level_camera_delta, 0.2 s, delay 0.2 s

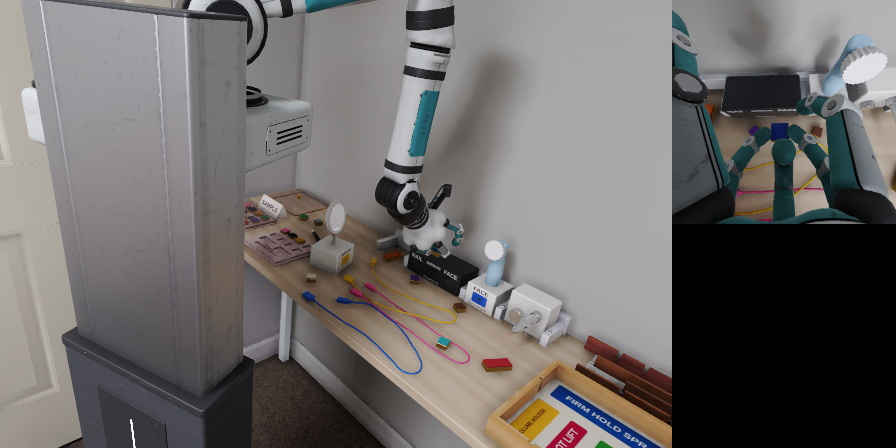R 293 484 971, 56 68 47, -6 60 -80, 88, tips 0 -124 124, 35 -12 147, 8 9 147, 12 -17 93, -23 -8 147. Base. Camera 625, 4 42 91, 100 -9 0

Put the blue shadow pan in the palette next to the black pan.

R457494561502499499497t500501500i499500500m497497498r500500501l504502498
